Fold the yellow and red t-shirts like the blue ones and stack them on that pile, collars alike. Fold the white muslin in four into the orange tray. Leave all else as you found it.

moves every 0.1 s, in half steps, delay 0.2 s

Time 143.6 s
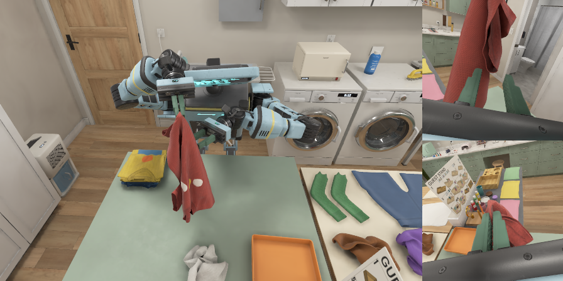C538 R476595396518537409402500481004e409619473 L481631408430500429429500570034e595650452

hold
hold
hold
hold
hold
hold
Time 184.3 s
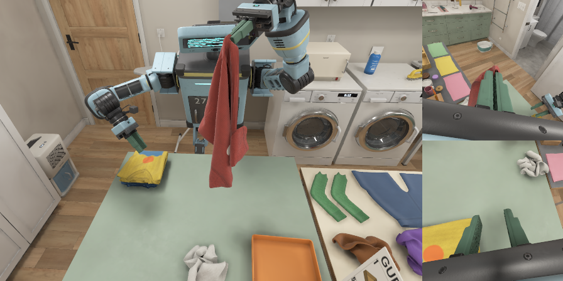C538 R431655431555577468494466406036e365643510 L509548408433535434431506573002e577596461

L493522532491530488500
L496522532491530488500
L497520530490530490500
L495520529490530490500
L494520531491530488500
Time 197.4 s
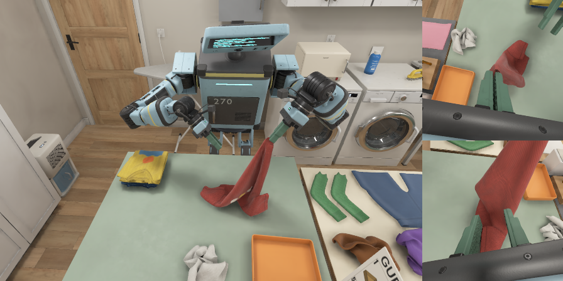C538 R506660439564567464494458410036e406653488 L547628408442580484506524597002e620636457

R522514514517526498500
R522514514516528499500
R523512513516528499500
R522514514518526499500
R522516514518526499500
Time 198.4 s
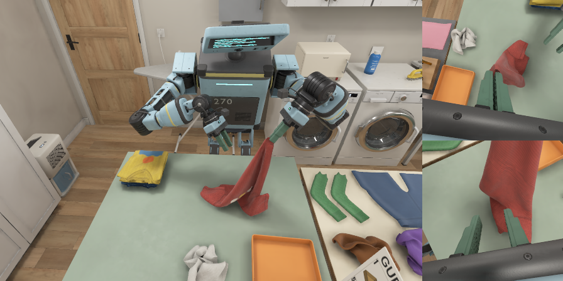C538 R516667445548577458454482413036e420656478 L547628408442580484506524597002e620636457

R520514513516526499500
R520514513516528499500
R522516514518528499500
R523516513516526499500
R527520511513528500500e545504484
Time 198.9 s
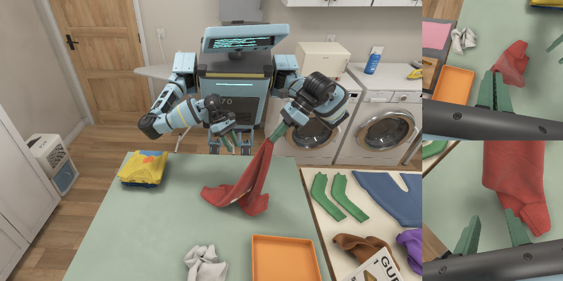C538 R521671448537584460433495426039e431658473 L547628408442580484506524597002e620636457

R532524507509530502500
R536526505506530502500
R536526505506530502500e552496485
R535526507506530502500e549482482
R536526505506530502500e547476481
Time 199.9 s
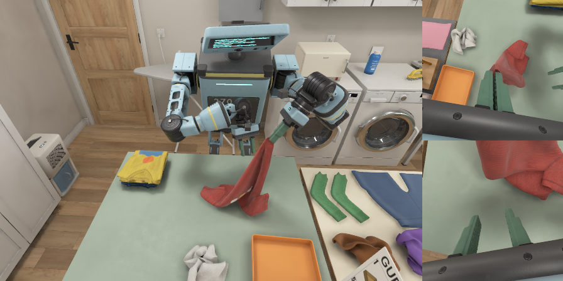C538 R539684452512591460404501473039e458655465 L547628408442580484506524597002e620636457

R534526506506528502500e551482496
R520514503503518502500e531488499
Re510496500
hold
hold
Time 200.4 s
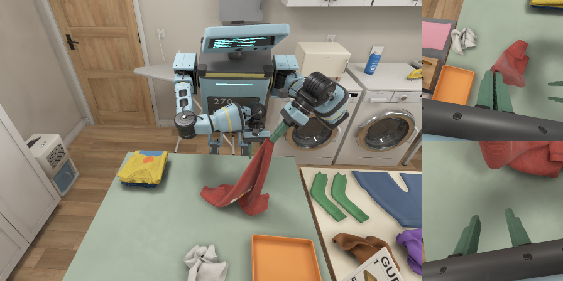C538 R547691454500593462400499498039e471650463 L547628408442580484506524597002e620636457

hold
hold
hold
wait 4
R477484500498496499500e472470491 L498492506506486502500
R453468499498492499500e446454488 L496484512510474503500
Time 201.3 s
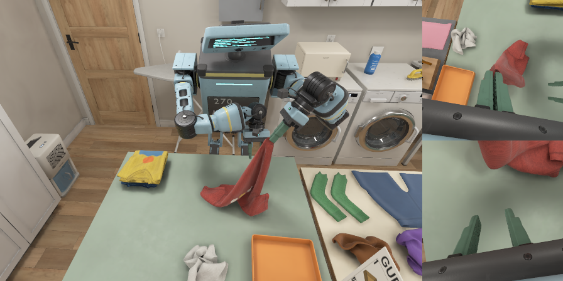C538 R547690454500593462400500498039e471650463 L547628408442580484506524597002e620636457

R443462499498490499500e436462494 L493480515512468504500
R443464502500490500500 L493482515513468503500
R444464500500490500500 L496482515513468503500
R444462497497492500500 L496480515512468504500
R444464500497492500500 L496482515512468504500
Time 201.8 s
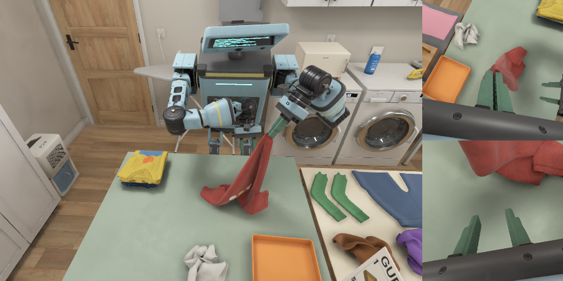C538 R536683454504592462400500492039e459642462 L546624411444580478484516597002e621634458

R444464500499490502500 L495482516515468504500
R444462500499490502500 L493482515515468504500
R444466500497490500500 L495482516512468504500e504472501
R445480508498482499500 L493484525509470502500e514466505
R447496520497474498500 L491488538506472499500e511470506
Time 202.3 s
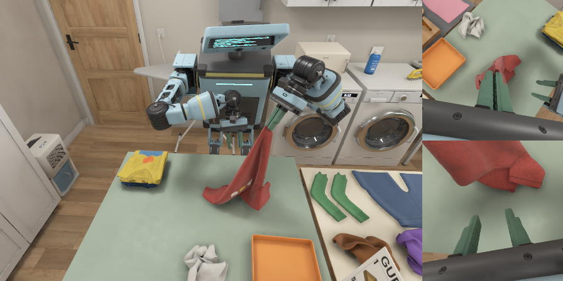C538 R521673453507592460402500483039e442637464 L545619415449581472456503590002e620630457

R446502524494470498500 L489490544502474497500e508468506
R446504524496470499500 L487492543502474497500e508462506
R447504522496470499500 L487492543503472500500e502462504
R450506522497470498500 L489492544504472498500e495460504
R448504521497470498500e423514567 L489490544504474498500e497452508
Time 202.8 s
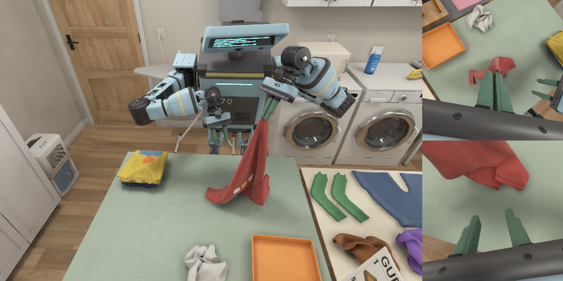C538 R506671458518590460408501460039e422638473 L542616425458583464434500575002e622621458

R461502515497476498500 L488492541504476498500e497448510
R481502508 L493498525501484498500
R497500500 L498498509500494500500
hold
hold
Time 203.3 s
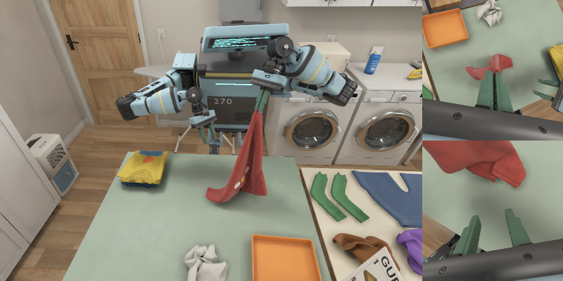C538 R495672462528588463419501441039e405640486 L539615435469585457419500559002e621610460

hold
hold
hold
hold
hold
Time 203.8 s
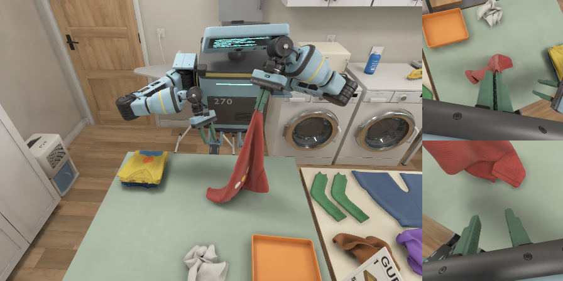C538 R496672462528588463419501441039e405640486 L539615435469585458419499558002e621610460

hold
hold
hold
hold
hold
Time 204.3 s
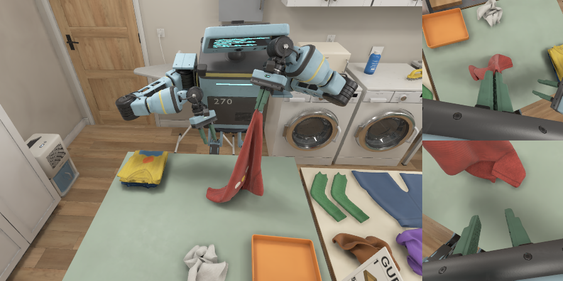C538 R496672462528589463419501442039e405640486 L539615435469585458419499558002e621610460

hold
hold
hold
hold
hold
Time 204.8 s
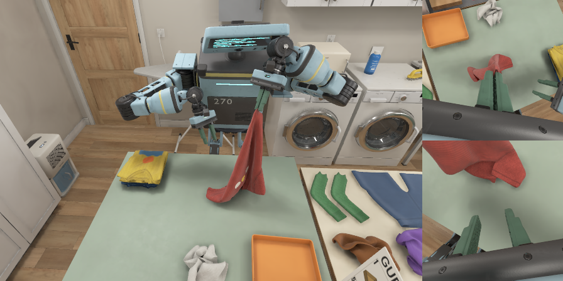C538 R496672462528589463419501442039e405640486 L539615435469585458419499558002e621610460

hold
hold
hold
hold
hold
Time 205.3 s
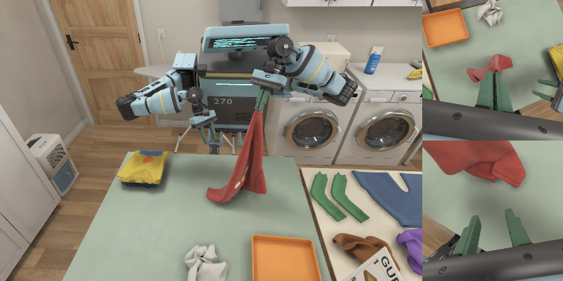C538 R496672462528589463419501442039e405640486 L539615435469585458419499558002e621610460

hold
hold
hold
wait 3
R485488493497498500500 L503472500499496502500e506466512
R470474487494496498500 L507442498496494502500e504446518
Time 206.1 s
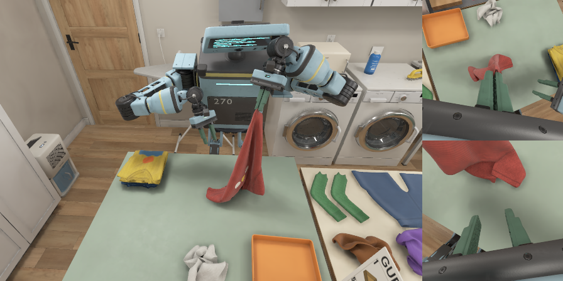C538 R496672462528589463419501442039e405640486 L539615435469585458419499558002e621610460

R461466485494496495500 L508426499495494504500e501448518
R461468485495496496500 L506430499495494504500e493458512
R463470482494494498500 L507432498495492504500e498450522
R465472483494494498500 L508434496495492504500e499448524
R462468483492496497500 L510428497493494502500e496454522
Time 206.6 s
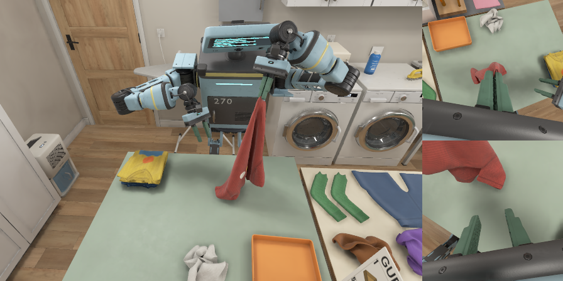C538 R489666459531586460421501439039e398637494 L540601435469583454416499555002e621600464

R463470486495496496500 L507432498493494502500e489462517
R462468483495496496500 L507428498495494504500e492450527
R467472484495496496500 L508436496495494504500e494452528
R479484491496498499500 L504462498496496502500
L501486498
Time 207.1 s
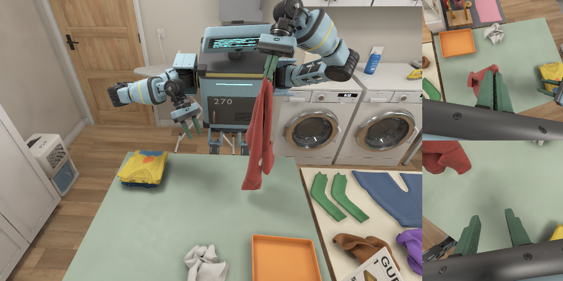C538 R479658455536583458424500435039e391634505 L542583434470580448413500550002e620587470

R500500500500500500500 L501500498
R501500498
hold
hold
hold
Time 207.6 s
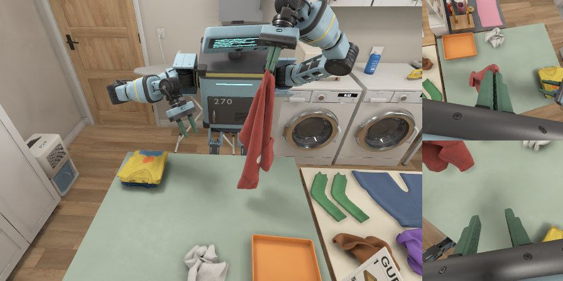C538 R477655453537582457424500435039e389633507 L543578434470579446413500549002e619583472

hold
R500500500
hold
hold
hold
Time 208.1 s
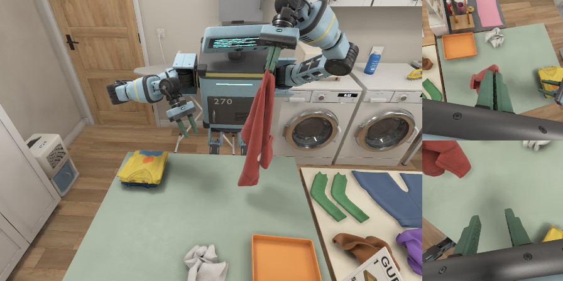C538 R477655453537582457424500435039e389633507 L543578434470579446413500549002e619584472

hold
hold
hold
hold
hold
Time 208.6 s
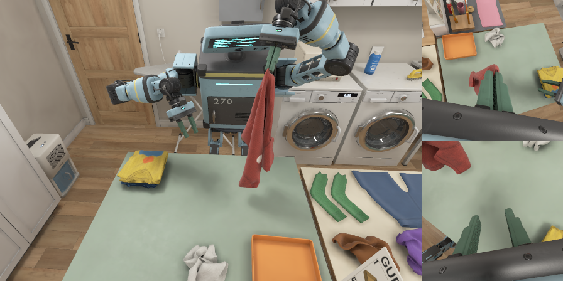C538 R477655453537582457424500435039e389633507 L543578434470579446413500549002e619584472

hold
hold
hold
hold
hold
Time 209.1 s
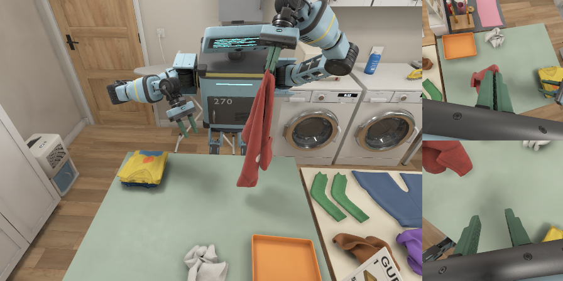C538 R477655453537582457424500435039e389633507 L543578434470579446413500549002e619584472

hold
hold
hold
hold
hold
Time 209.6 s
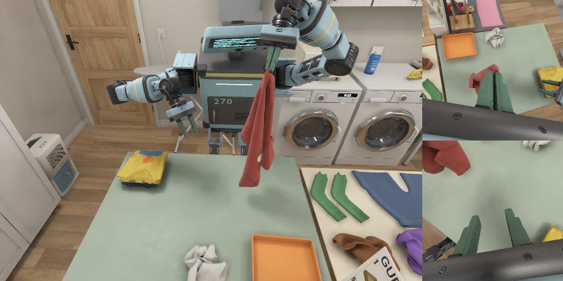C538 R476655453537582457424500435039e389633507 L543578434470579446413500549002e619584472

hold
hold
hold
hold
hold
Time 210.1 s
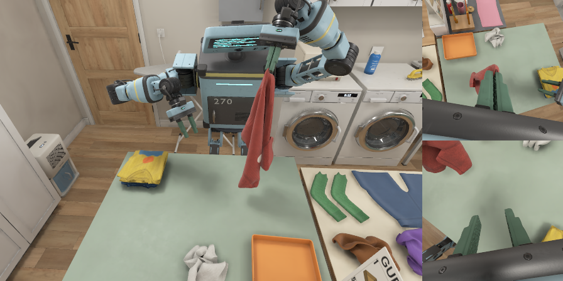C538 R476655453537582457424500435039e389633507 L543578434470579446413500549002e619584472

hold
hold
hold
L502502497503490500500
L505504496506480499500
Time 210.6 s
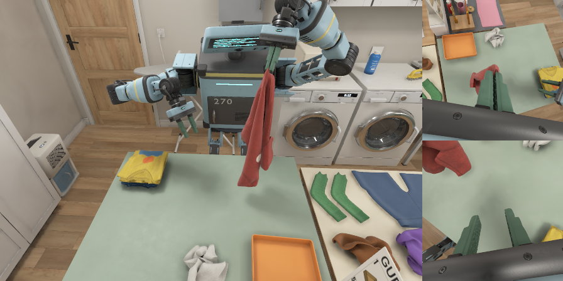C538 R477655453537582457424500435039e389633507 L543578434470579446413500549002e619584472

L505506496506478499500
L505506496504478498500
L508508496504478498500
L507506498506478499500e495480514
L508506496506478499500e497474520
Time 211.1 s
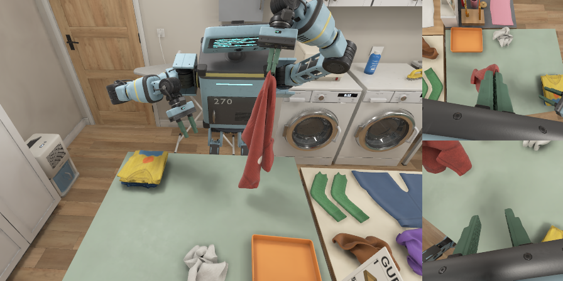C538 R476655453537582457424500435039e389633507 L544579433480581445406499533002e617582472

L507504498506478499500e493480515
L505506496506478499500
L505506496504478498500
L506508495504478498500
L508506496506478499500
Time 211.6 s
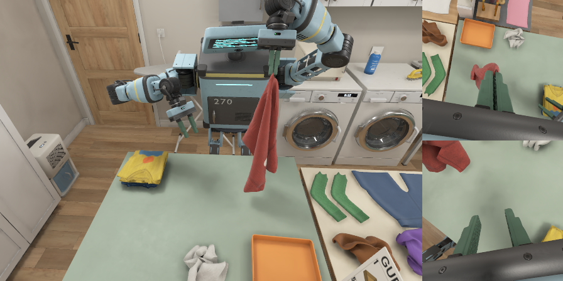C538 R476655453537582457424500435039e389633507 L546581432492584447401499513002e614577475

L507506498506478499500
L505510496504480498500
L499532494501486498500e501502498
L495556494e516504502
L492570494e522512497
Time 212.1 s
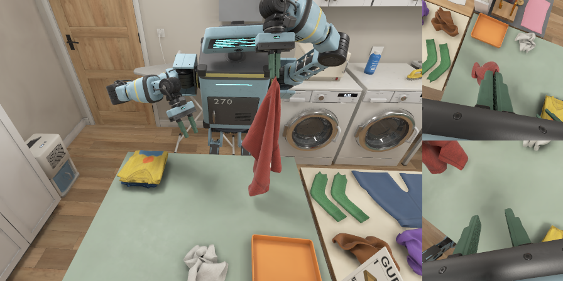C538 R476655453537582457424500435039e389633507 L547584431503587450400500494002e611576475

L492570494e517522488
L491568493e512528481
L490570490e509528482
L486564482499502502500e505524484
L484564472497502500500
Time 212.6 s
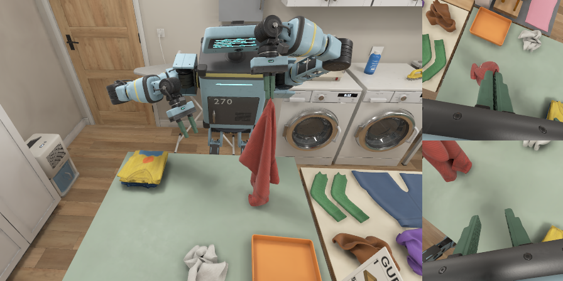C538 R477656453537582457424500435039e389633507 L545602429504586450400500492002e614580472

L482562468496502499500
L483562467496502499500
L482560468494504501500
L482562468
L482562468496502499500
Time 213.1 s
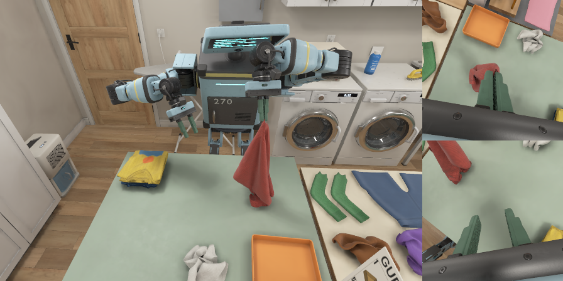C538 R476655453537582457424500435039e389633507 L541619421503585447400500494002e614587467

L481560465494502501500
L481560465494502501500
L483562467496502499500
L482562468496502499500
R502502501 L482560468494504501500
